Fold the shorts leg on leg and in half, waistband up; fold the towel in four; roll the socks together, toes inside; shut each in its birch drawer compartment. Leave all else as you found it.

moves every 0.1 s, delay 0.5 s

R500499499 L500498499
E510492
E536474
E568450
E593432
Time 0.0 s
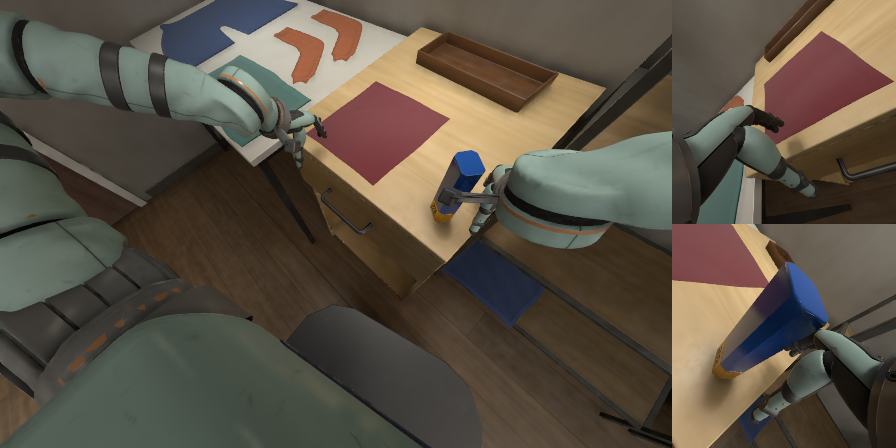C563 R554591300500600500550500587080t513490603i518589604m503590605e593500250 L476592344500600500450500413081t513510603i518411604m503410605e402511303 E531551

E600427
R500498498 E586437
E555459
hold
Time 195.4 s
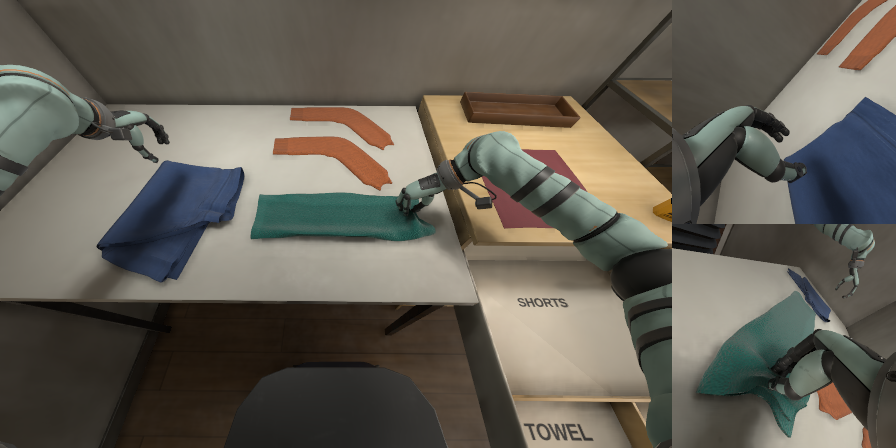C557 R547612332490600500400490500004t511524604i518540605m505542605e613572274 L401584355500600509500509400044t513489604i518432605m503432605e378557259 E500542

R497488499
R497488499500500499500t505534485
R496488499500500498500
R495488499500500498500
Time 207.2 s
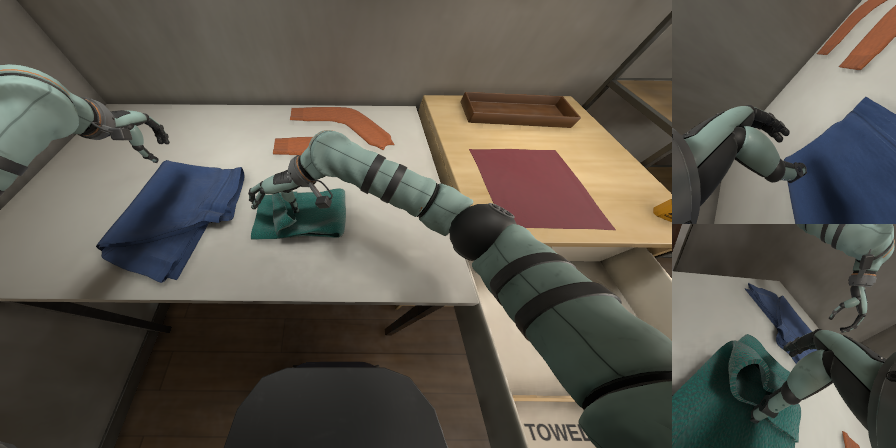C557 R466606331478597500403478500080t513490603i518588605m503590606e559575294 L401584355500600509500509400044t513489604i518432605m503432605e378557259 E500542

R491497499500500501500
R491498499
R491498499
R491498499
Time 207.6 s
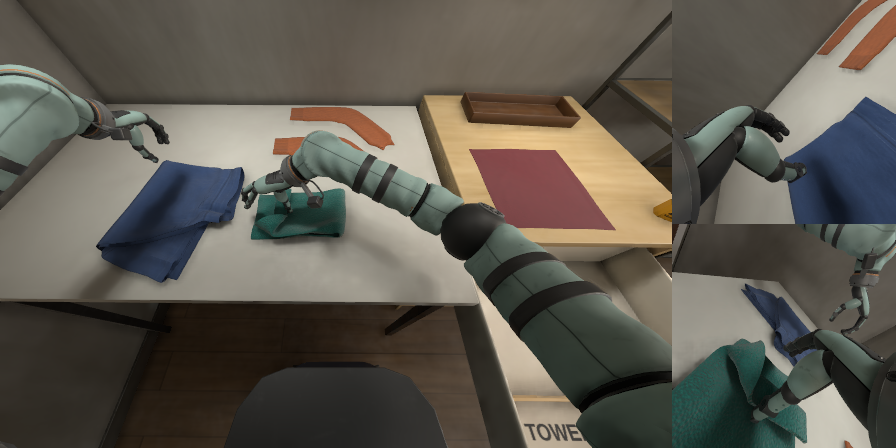C557 R462606331477597500403477500080t513490603i518588605m503590606e555574294 L401584355500600509500509400044t513489604i518432605m503432605e378557259 E500542

R492498499
R492497498
R492497498
R491497499
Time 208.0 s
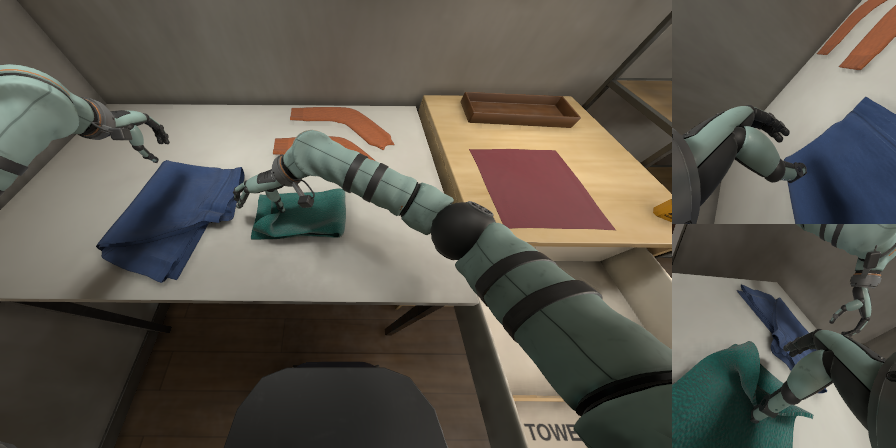C557 R457606331476597499403476500080t513490603i518588605m503590606e551573294 L401584355500600509500509400044t513489604i518432605m503432605e378557259 E500542

R491497499
R492497499
R493496499
R493496498
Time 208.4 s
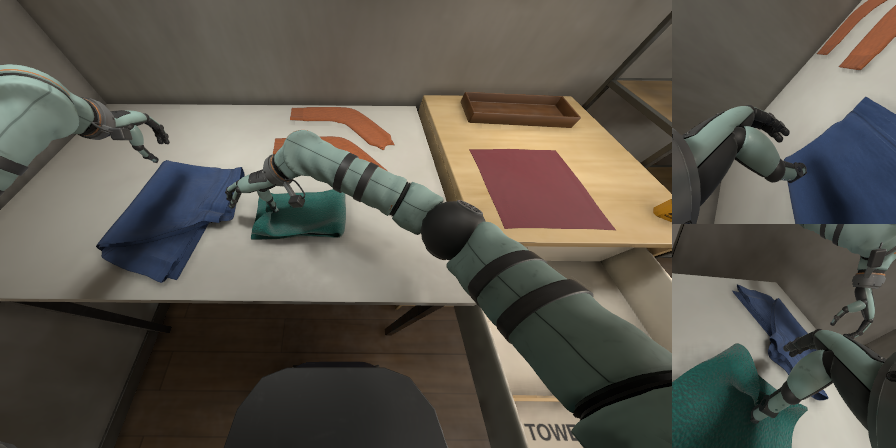C557 R453605331476597499403476500080t513490603i518588605m503590606e547572294 L401584355500600509500509400044t513489604i518432605m503432605e378557259 E500542

R493496498
R494495499
R495495499
R495495498500500499500
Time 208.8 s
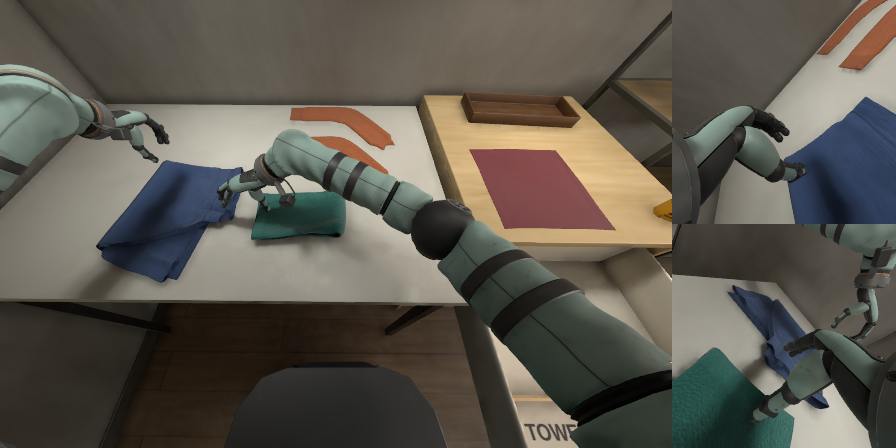C557 R449605331476597500403476500080t513490603i518588605m503590606e542571293 L401584355500600509500509400044t513489604i518432605m503432605e378557259 E500542

R495494499
R495493499501500499500
R496493498
R496492498500500499500
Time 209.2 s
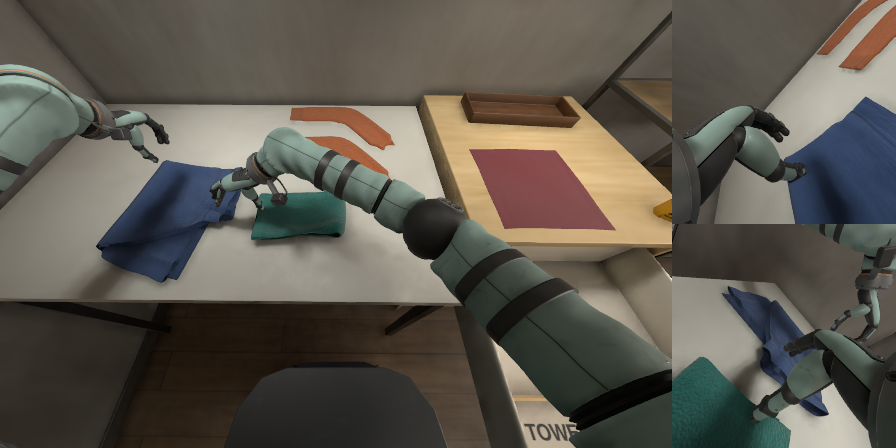C557 R445604331476597500403476500080t513490603i518588605m503590606e539569293 L401584355500600509500509400044t513489604i518432605m503432605e378557259 E500542

R496492499
R497493498500500499500
R499495498
hold
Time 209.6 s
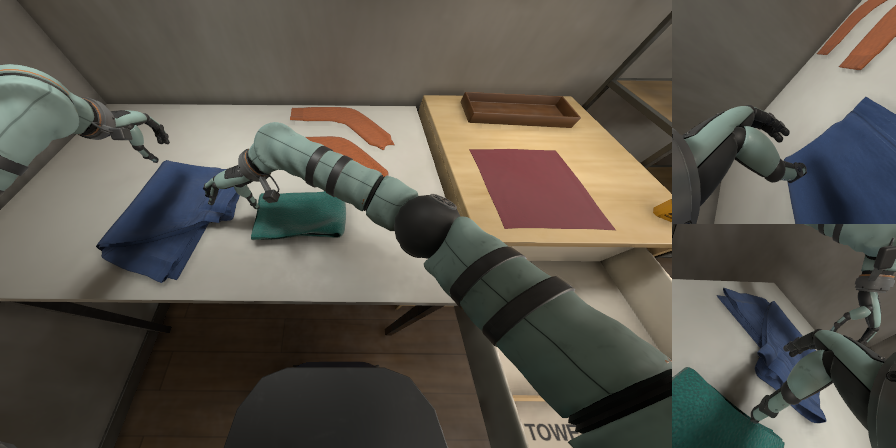C557 R443602331478598500402478500080t513490603i518588605m503590606e535566292 L401584355500600509500509400044t513489604i518432605m503432605e378557259 E500542

hold
hold
hold
R502497498
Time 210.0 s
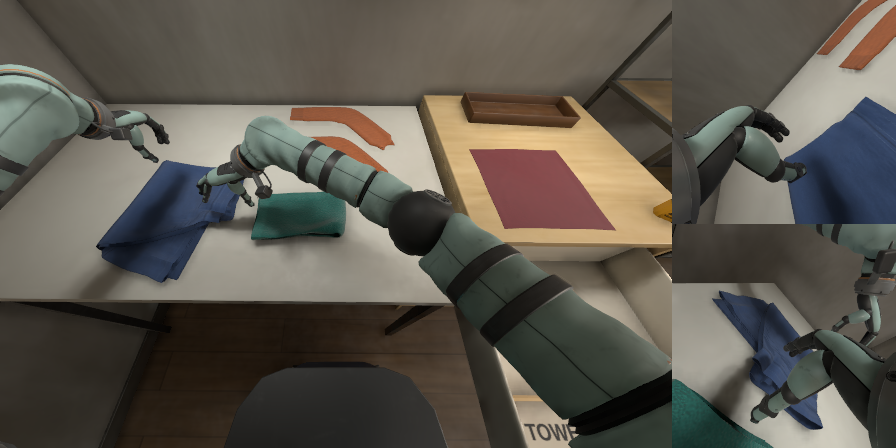C557 R441600331480598500402480500080t513490603i518588605m503590606e533564292 L401584355500600509500509400044t513489604i518432605m503432605e378557259 E500542

hold
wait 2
R509492502500502499500t500509501i500494501m500494500 L505499502500499500500t500498500i500501500
R517485506500505498500t500515501i500489501m500489500 L510501505t500492500i500505500m500502500
R521483507500505498500t500515501i500489501m500489500 L513502507499499500500t500498500i500501500m500500501
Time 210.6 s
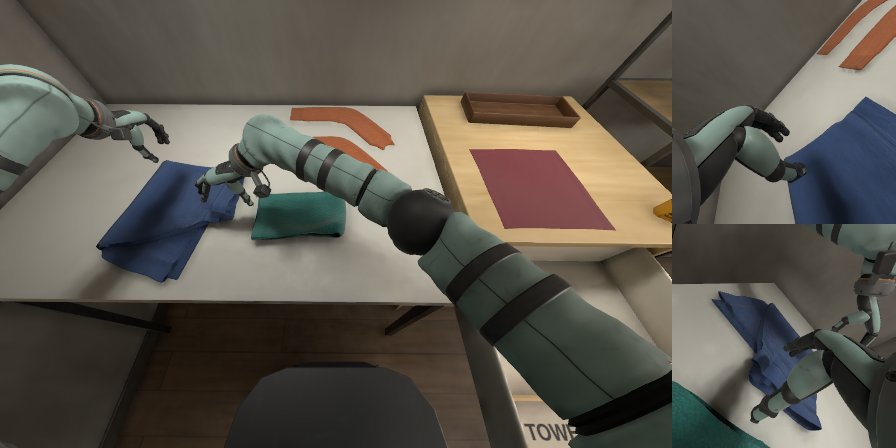C557 R441599331480598500402480500080t513490603i518588605m503590606e533564292 L401584355500600509500509400044t513489604i518432605m503432605e378557259 E500542

R522484508500505498500t500512500i500493499m500489500e517490508 L513501507t500492500i500506500m500503500
R521486509500506497500t500511500i500494499m500489500e516489508 L512501507500499500500t500503500i500499500m500502500
R521488509500506497500t500506500i500492499m500488500e515492506 L512502507500498500500
R523492510500506498500t500501500i500495500m500497500 L512502508t500504500i500498500
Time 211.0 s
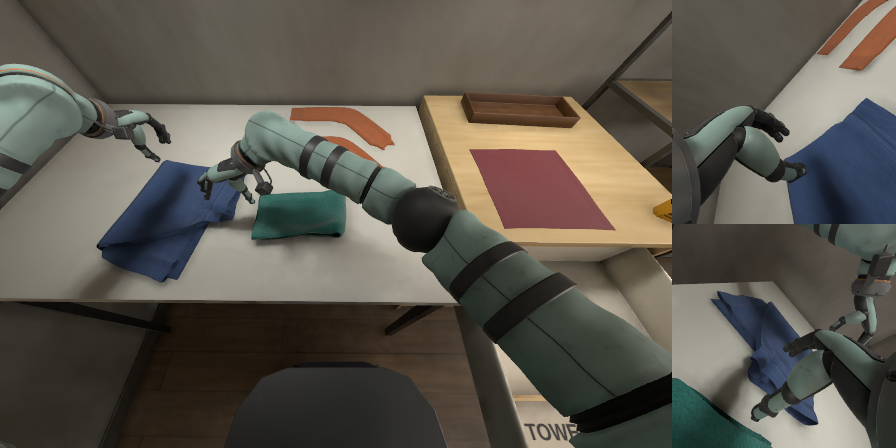C557 R444596333481598500402481503074t513497605i518582606m503585606e537563294 L403584357500600508501508400041t513487604i518433605m503432605e380558261 E500542

R525495511500506498500t500509499i500496500m500498499 L513501508500499501500
R526498511499506498500t500501500m500497500 L514502508499498500500
R527498512499507498500t500504500i500496500m500497500 L514502509
R527499513499507499500t501514497i500488498m500492499 L515503509500499500500
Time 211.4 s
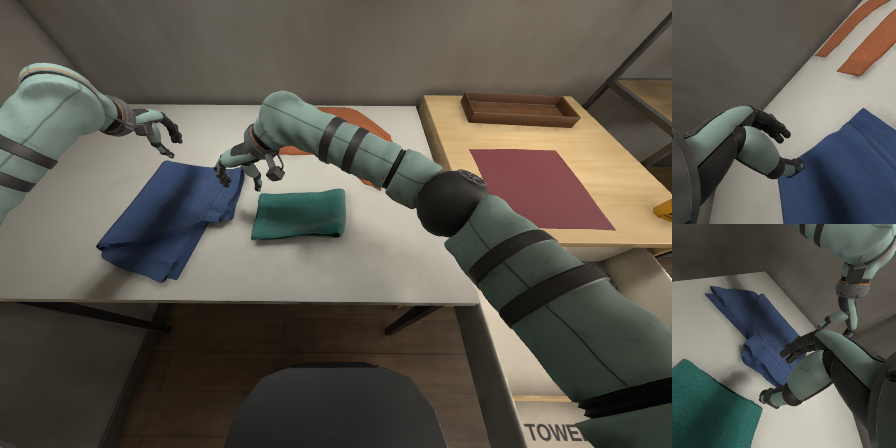C557 R453591337485599502402485512048t513511605i518572606m503571606e545559298 L408586360500600507503507400037t513485604i518435605m503435605e383560266 E500542

R527499513499507499500t500501500i500499500m500499500 L515502509500498501500
R528499514499507498500t500497500i500501500m500499500 L515502510499498500500
R529499514500507498500 L515502510499499500500
R529499514500507498500i500501500 L515502509500499500500
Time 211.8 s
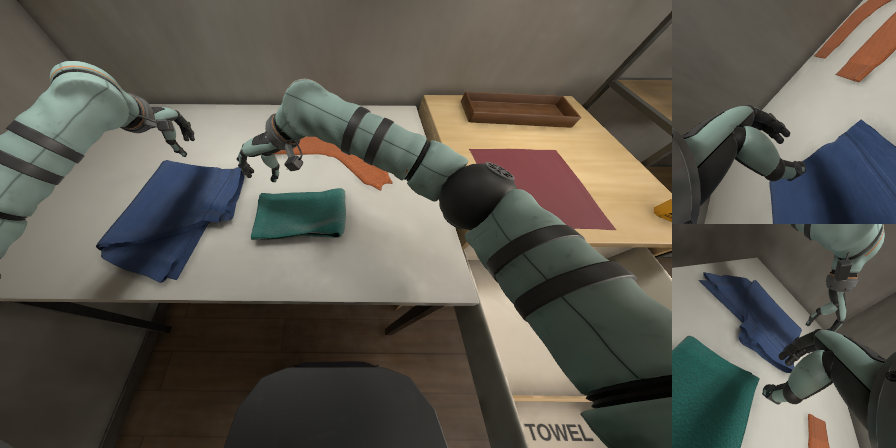C557 R464590343488599502403488522041t513514604i517568606m503567605e554558299 L414588364500600506505506400039t513486604i518435605m503435605e387561271 E500542

R529500515499508498500 L515502509500498500500
R528500515499508498500 L515502509
R528501514500507498500 L515503509499499500500
R527501514500506498500 L514503508499498500500
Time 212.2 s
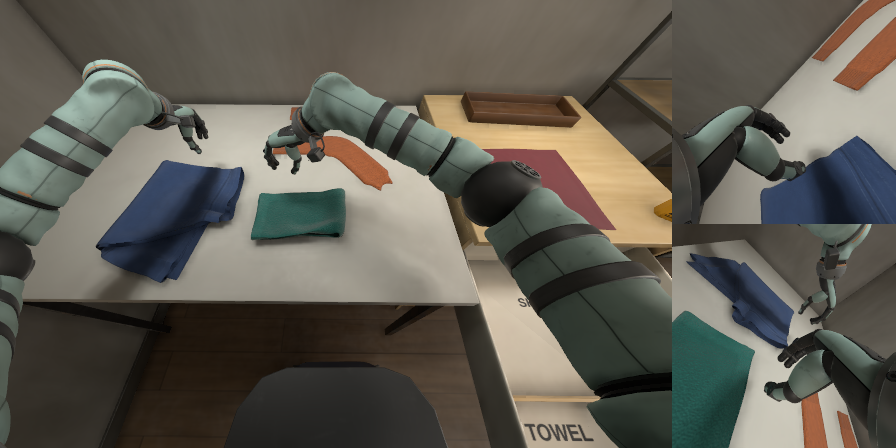C557 R476591349491600502406490532037t513515604i517565605m503565605e562558300 L420590369500600505507505400039t513486604i518435605m503435605e393563277 E500542

R526501514499506499500 L513501508
R525501513499507499500 L512501507500499501500
R525502513500506498500 L513502507500499501500
R524502513500506498500 L512502507500498500500
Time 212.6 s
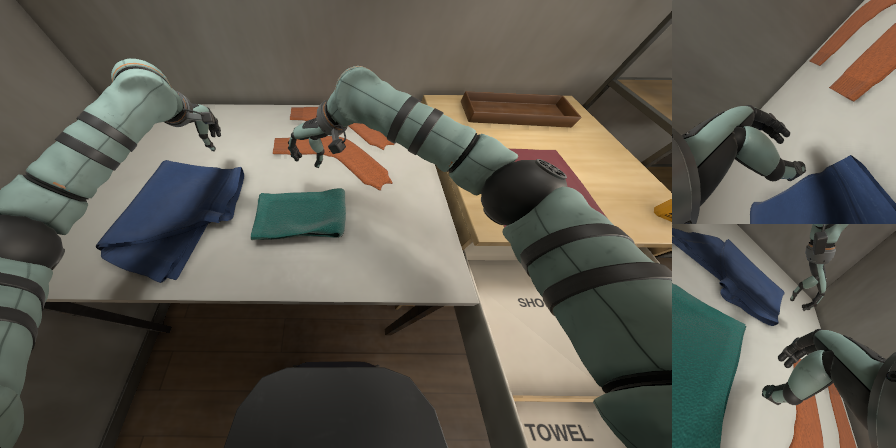C557 R489591356494600502410493543039t513513604i518565605m503565605e568558299 L426592374500600503509503400039t513486604i518435605m503435605e399563282 E500542

R523502512500506499500 L512501507
R523503512500505499500 L512501506500499500500
R520503511500505499500 L510501505499499500500
R512501506 L506499503
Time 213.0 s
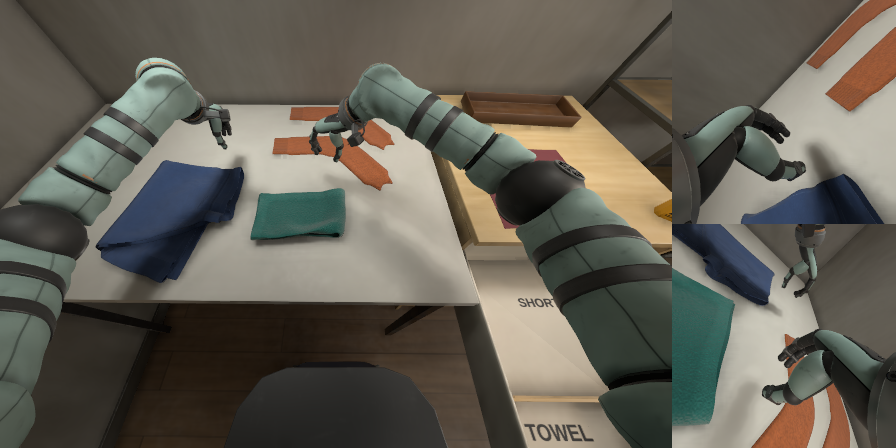C557 R500593363496600502414496551039t513513604i518565605m503565605e572557299 L431593378499600503512503401039t513486604i518435605m503435605e405564286 E500542

R504498501 L502498500
hold
R500498498
hold
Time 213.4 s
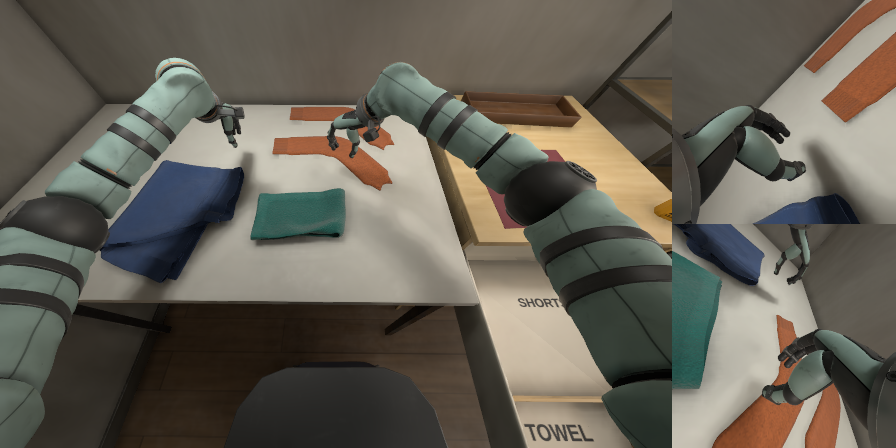C557 R509595369498600501419498558039t513513604i518565605m503565605e575557298 L436595381500600501514502401039t513486604i518435605m503435605e410563289 E500542

hold
hold
hold
hold
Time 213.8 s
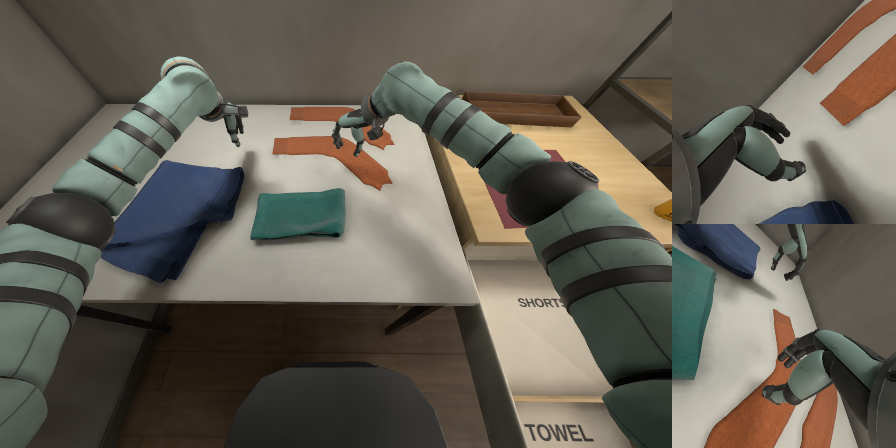C557 R510595370498600501419498559039t513513604i518565605m503565605e575557298 L437595381500600501514502401039t513486604i518435605m503435605e411563290 E500542

B503502497
R500499499 B511508489
R499500500 B523515477
B535522466
B543527458
B548530453
B549531451
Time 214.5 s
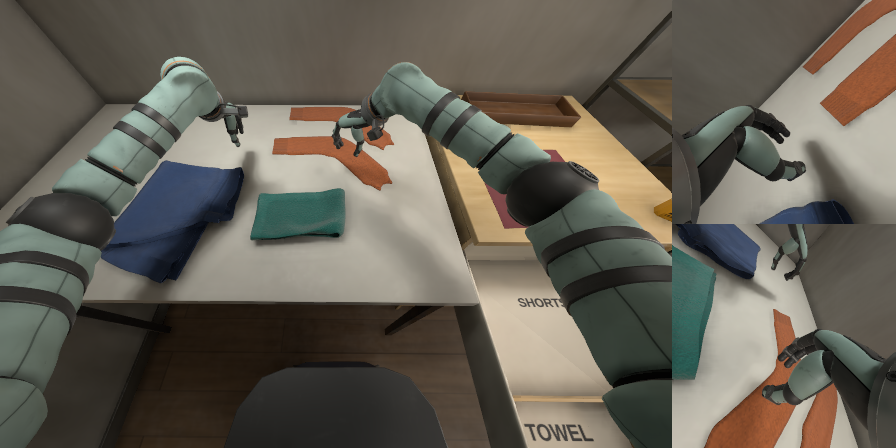C557 R510595370498600502419497559039t513513604i518565605m503565605e574558300 L436594382499600502514502401039t513486604i518435605m503435605e410563292 E500542

R502496497500500500500 B546529453
B541526459
B533521468
B521514479
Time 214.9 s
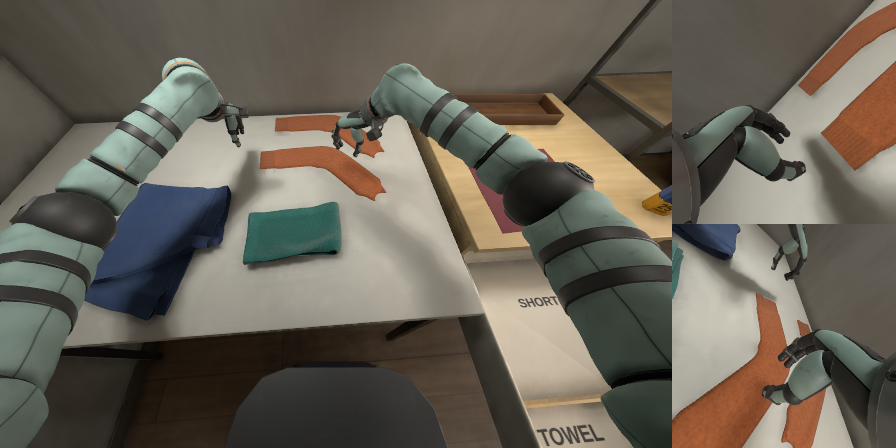C557 R510596370498600501419498559039t513513604i518565605m503565605e575558300 L437595382500600501514501401039t513486604i518435605m503435605e411563295 E500542

B509506490
R502495494
hold
hold
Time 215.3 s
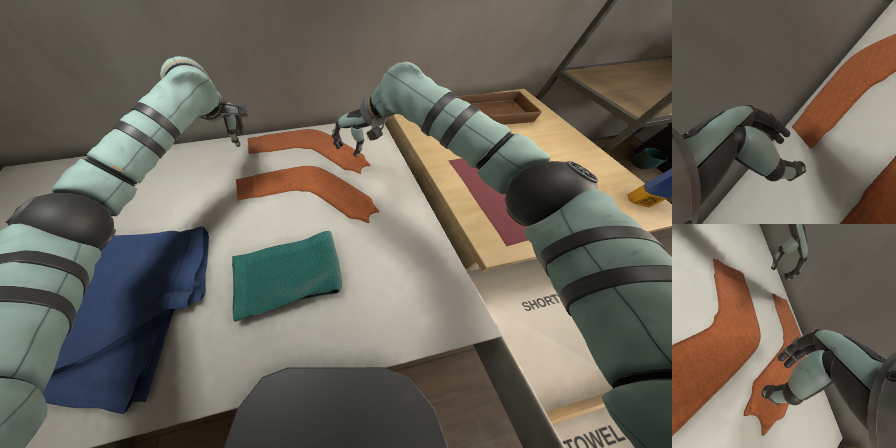C558 R510595369498600501419498559039t513513604i518565605m503565605e576557298 L437595381500600501514501401039t513486604i518435605m503435605e411563291 E500542

hold
hold
hold
hold
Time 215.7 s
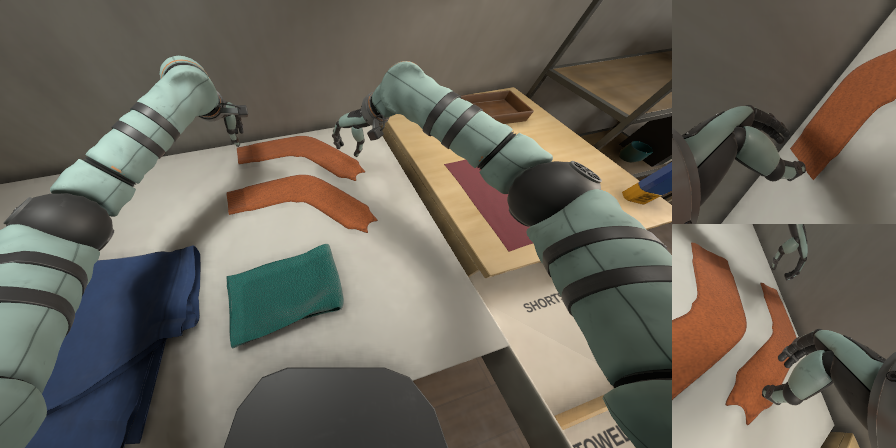C557 R510595369498600501419498559039t513513604i518565605m503565605e576557298 L437594381499600502514502401039t513486604i518435605m503435605e410563289 E500542

hold
hold
R499502501 L500502502500499500500
R497505504 L499505505
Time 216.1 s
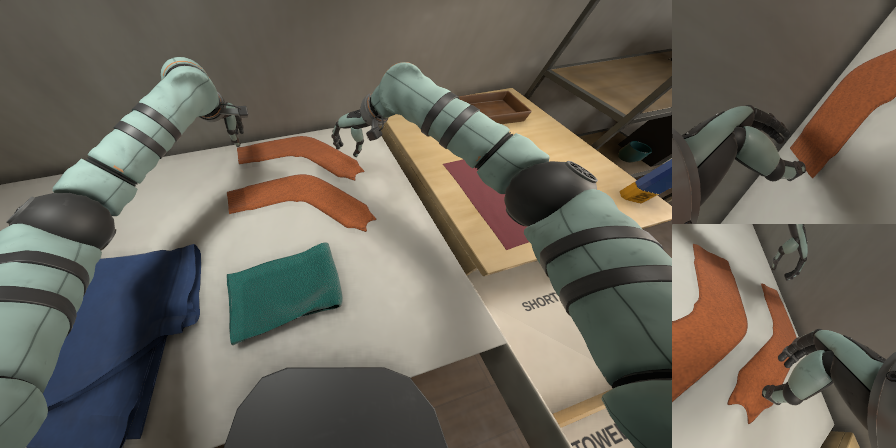C557 R510595369498600501419498559039t513513604i518565605m503565605e575557298 L437595381500600501514501401039t513486604i518435605m503435605e411563289 E500542

R496506505 L499506506501498500500
R497507505 L498506506
R497508504501501501500 L498507506501498500500
R497508504 L499508505500497500500
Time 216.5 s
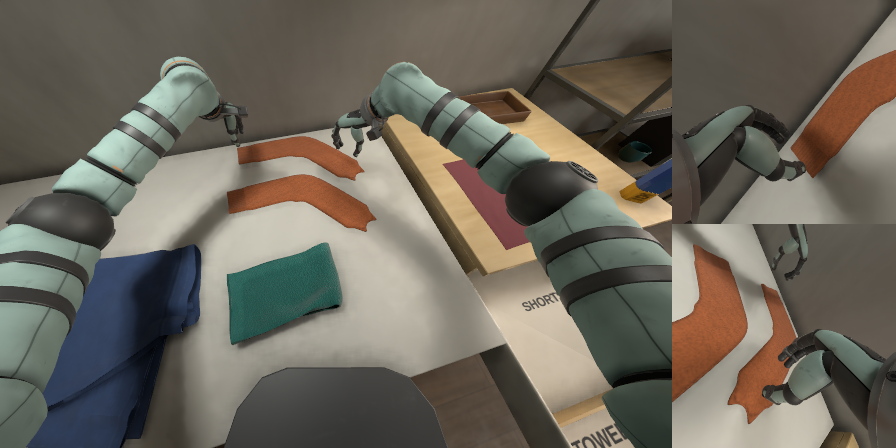C557 R510595370498600501419498559039t513513604i518565605m503565605e574558299 L436595382500600501514502401039t513486604i518435605m503435605e411563290 E500542

R498509504 L499508505500497501500
R499509503 L499509504501498500500
R499510502 L499510502501498500500
R499510501 L500510501
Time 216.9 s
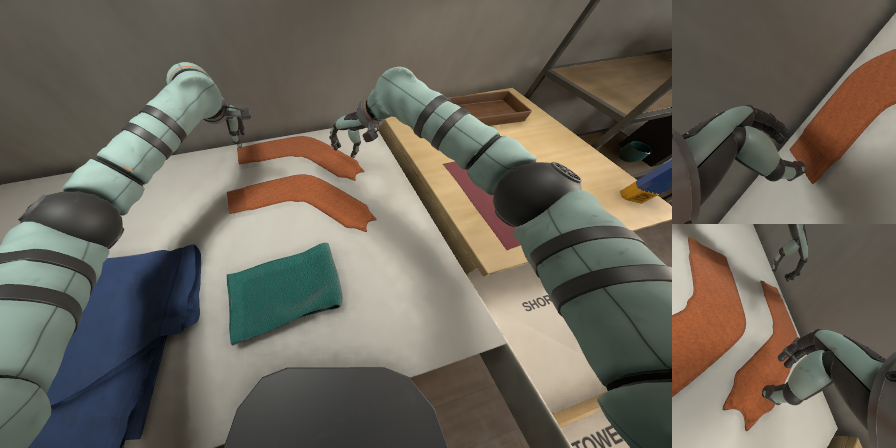C557 R508599372498600501419498559039t513513604i518565605m503565605e570559299 L436599385500600502516502401039t513486604i518435605m503435605e414564291 E500542

R499509500 L500509501500499500500
R500508500 L500509501500499500500
R501508499 L500509500
R500507499 L501507499501499500500
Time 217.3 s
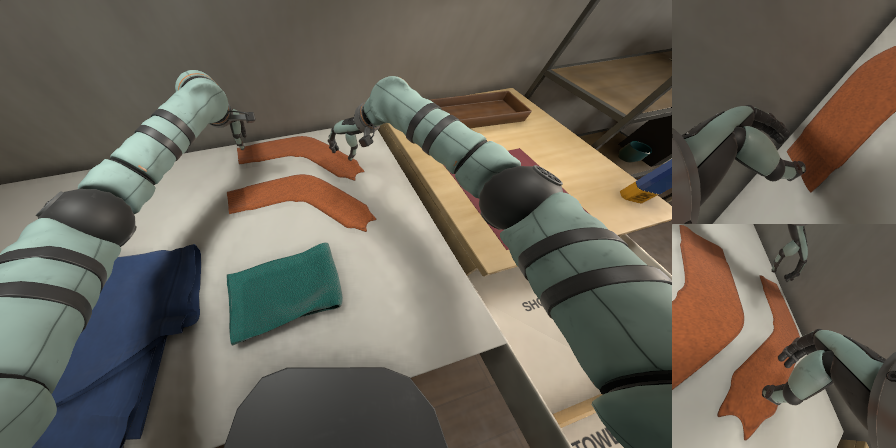C557 R507604375497600501420497560039t513513604i518565605m503565605e565560299 L435603388500600502520502402039t513486604i518435605m503435605e417565292 E500542

R500503498 L501503498
hold
hold
R501498498
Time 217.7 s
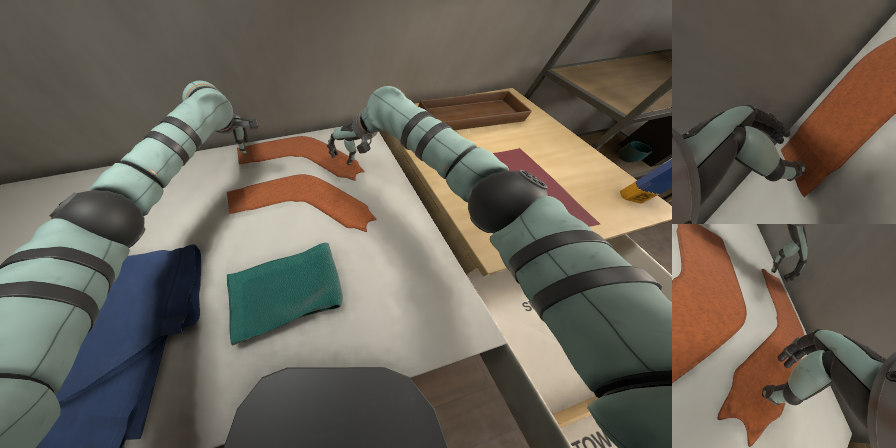C557 R506609376497600502420497560039t513513604i518565605m503565605e563562298 L434609389499600502522502402039t513486604i518435605m503435605e420566293 E500542

hold
hold
hold
R501498497
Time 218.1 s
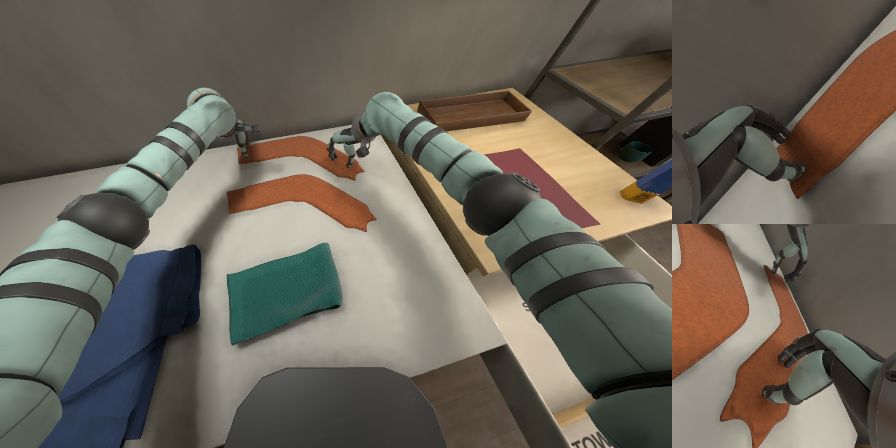C557 R506611376497600502420497560039t513513604i518565605m503565605e562563298 L435611389499600503523503403039t513486604i518435605m503435605e420567293 E500542

R501499497 L500499498
R501500498 L500500498
R501501498 L501501498
R501501497 L501502498
R501500497 L500502498
L500501498
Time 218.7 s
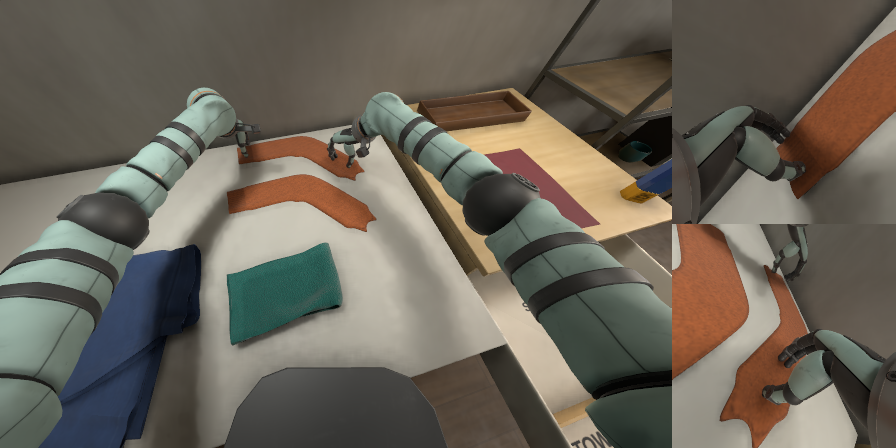C557 R506611376497600502420497560039t513513604i518565605m503565605e562563298 L434611389500600503523503403039t513486604i518435605m503435605e420567293 E500542

R500499498 L501501498
R500500498 L501501498
R501501497 L500501498
L501501497
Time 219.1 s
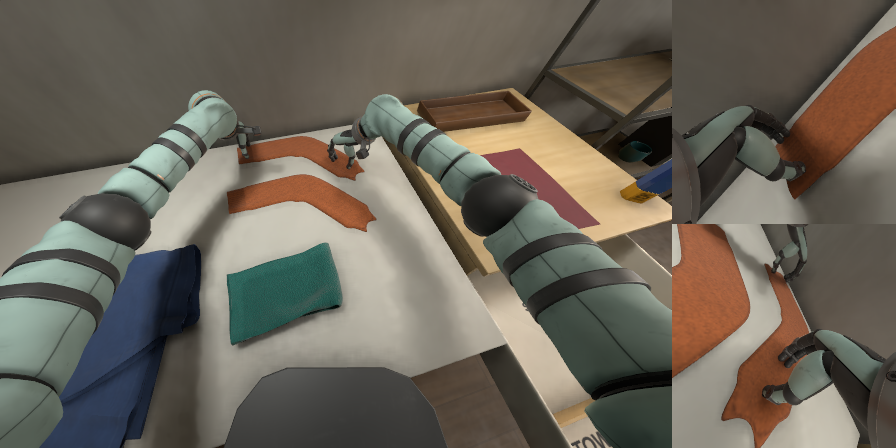C557 R507612376497600502420497560039t513513604i518565605m503565605e561563298 L434612389500600503523503403039t513486604i518435605m503435605e420567292 E500542

L501502498
R501500498
Lt500501501
R500500499
